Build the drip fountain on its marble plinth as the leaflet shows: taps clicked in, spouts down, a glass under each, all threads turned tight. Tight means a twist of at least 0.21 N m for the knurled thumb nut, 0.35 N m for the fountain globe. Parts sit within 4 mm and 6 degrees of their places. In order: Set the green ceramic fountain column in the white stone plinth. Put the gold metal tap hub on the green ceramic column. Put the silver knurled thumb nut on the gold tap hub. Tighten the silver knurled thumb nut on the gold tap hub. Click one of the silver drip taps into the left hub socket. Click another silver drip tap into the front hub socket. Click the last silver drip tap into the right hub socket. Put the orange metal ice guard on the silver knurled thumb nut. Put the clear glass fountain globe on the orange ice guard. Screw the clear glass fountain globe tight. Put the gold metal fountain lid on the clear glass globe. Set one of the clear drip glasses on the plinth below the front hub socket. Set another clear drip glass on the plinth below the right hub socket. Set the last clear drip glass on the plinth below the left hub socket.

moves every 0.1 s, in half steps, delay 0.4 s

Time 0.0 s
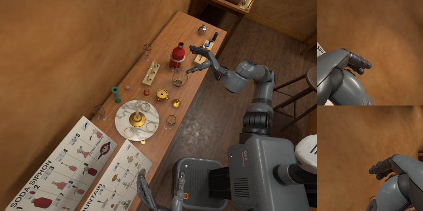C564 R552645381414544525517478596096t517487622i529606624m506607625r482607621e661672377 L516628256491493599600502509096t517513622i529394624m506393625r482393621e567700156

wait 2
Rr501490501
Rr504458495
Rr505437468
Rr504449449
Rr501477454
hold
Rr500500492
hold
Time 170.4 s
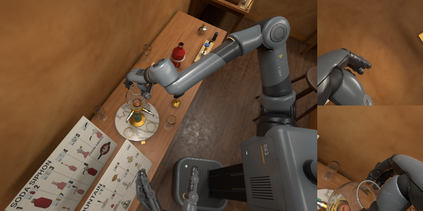C564 R491657345500600500424500565049t516513624i526579625m506579625r487540559e595587359 L516598256491493599600502510096t517513622i529394623m506393625r482393621e567670156

R502498501500494500500t501513499i500494500m500494499
R502498501500488500500t500499500i500501500m500501500r500499500
R502498501500486500500t499498500i500501500m500502500r500499500
R502500501500482500500t499498500i500502500m500502500
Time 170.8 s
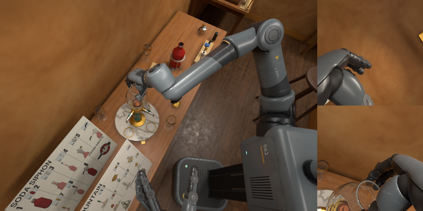C564 R491657345499600500433499574050t517512624i526578625m506579625r487542557e593588358 L515598256491493599600502509096t517513622i529394623m506393625r482393621e567670156

R500500500500450500500t499498500i500502500m500503500
R501500498498412499500t499497500i500503500m500503500
R502500501500402500500
R503500502499410502500t500499500i500502500r500499503
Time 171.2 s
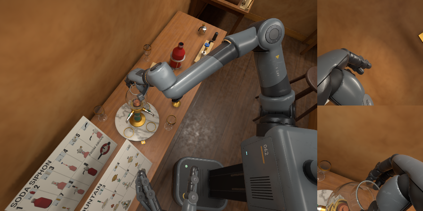C564 R491656345499600500428499570053t518510624i527580625m506580625r487542557e594589360 L516598256491493599600502509096t517513622i529394623m506393625r482393621e567670156

R502500501499416502500t500501500r500499505
R498498499499418502500t500502500r500499505
R498498499500420500500r500500505
R501500498500420500500r500500503
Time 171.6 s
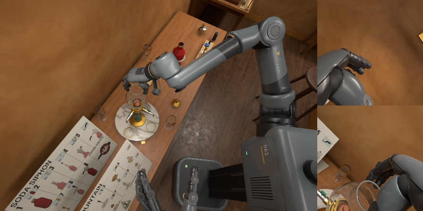C564 R491657345500600501403500523059t516507624i527583625m506583625r487542557e601593368 L516598256491493599600502509096t517513622i529394623m506393625r482393621e567670156

R501500498498416499500t500501500r500500503
R502500501498412499500r500500502
R501500498498432499500
R500500497498468499500r500500501
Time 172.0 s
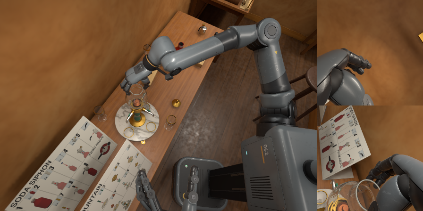C564 R492657345500600501407500462059t516509624i527584625m506583625r487540563e601597370 L516598256491493599600502509096t517513622i529394623m506393625r482393621e567670156

hold
hold
hold
R500500500
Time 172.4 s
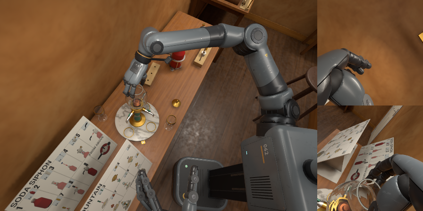C564 R492657345500600500444500417058t517509624i527584625m506584625r487540566e591601367 L515598256491493599600502510096t517513622i529394623m506393625r482393621e567670156

R498500499500502500500t500502500i500497500m500496500
R498500499500508500500t500504500i500496500m500495500
R498500499500512500500t500504500i500496500m500495500
R501500498500514500500t500504500i500495500m500495500
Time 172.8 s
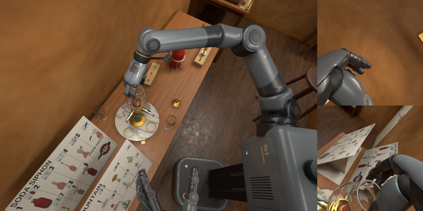C564 R492657345500600499447499415058t517509624i527584625m506584625r487540566e590601366 L516598256491493599600502509096t517513622i529394623m506393625r482393621e567670156

R502500501500524500500t501499500i500495500m500500499
R502500501500550500500t502509499i500496499m500495498e535476510
R500500500500576500500t503527495i499488498m500487496r500500498
R502500501502584501500t505542488i498481496m500480494r500500497
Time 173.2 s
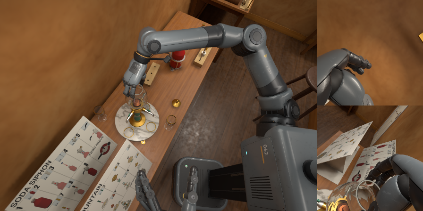C564 R491657345500600499443500418053t516511624i527581625m506580625r487540566e591601366 L515598256491493599600502509096t517513622i529394623m506393625r482393621e567670156

R501498498502582501500t505544487i498479496m500479494
R500498497500580500500t505544486i498476495m500476493r500500497
R498498499500580500500r500500497
R498498499502582501500t506540488i498478496m500478494e494466465
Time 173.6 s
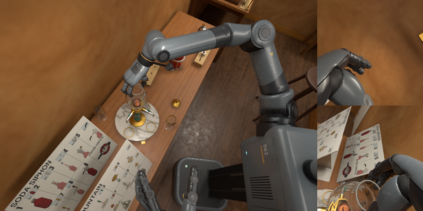C564 R491657345501600500418500443050t516512624i526579625m506578624r487540566e597596368 L515598256491493599600502509096t517513622i529394623m506393625r482393621e567670156

R498498499502586501500t505534492i499482497m500482496r500500497e484494485
R498500499500596500500t505526495i499486498m500486497e465512490
R497500500500602500500t505519498i499490499m500489498r500501497e447520484
R497498500502570501500t504514498i499493499m500492498e457516487
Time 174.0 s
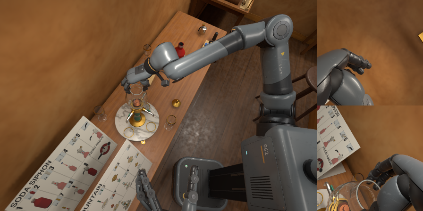C564 R491657345500600500400500501048t515514623i526578625m506578624r487541562e602586362 L516598256491493599600502509096t517513622i529394623m506393625r482393621e567670156

R498498499503528500500t503512499i499494499m500494499r500501498
Rt503515498m500493498r500501499
R498498499500500500500t504524496i499489498m500489497
Rt503526496
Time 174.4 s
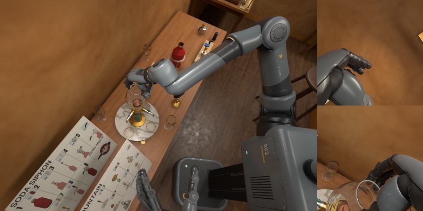C564 R491657345499600499425500566049t516512624i526578625m506577625r487541559e595587359 L516598256491493599600502509096t517513622i529394623m506393625r482393621e567670156

R498498499500494500500t501510500i500496500m500496500
R498498499500488500500t500499500i500501500m500501500
R498498499500484500500t500498500i500502500m500502500
R498498499500478500500t500498500i500502500m500502500
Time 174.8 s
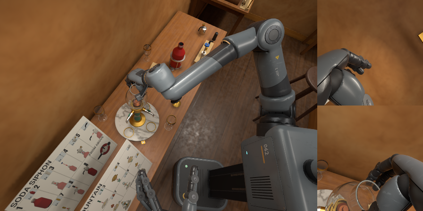C564 R491657345499600500433499575050t516511624i526578625m506577625r487542557e593588358 L516598256491493599600502509096t517513622i529394623m506393625r482393621e567670156

R501500498500446500500t500498500i500503500m500502500
R503502500498410499500t500497500i500503500m500503500
R504500501498402499500t500499500
R503500502500412500500m500503500r500499501
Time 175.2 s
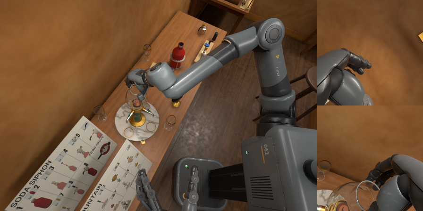C564 R491657345499600500428499569053t516509624i527580625m506579625r487542557e594589360 L516598256491493599600502509096t517513622i529394623m506393625r482393621e567670156

R499500502499418502500t500502500i500501500r500499505
R498500499499420502500r500499505e496526515
R498498499500420500500t501502500r500499506
R502500501500420500500r500499505
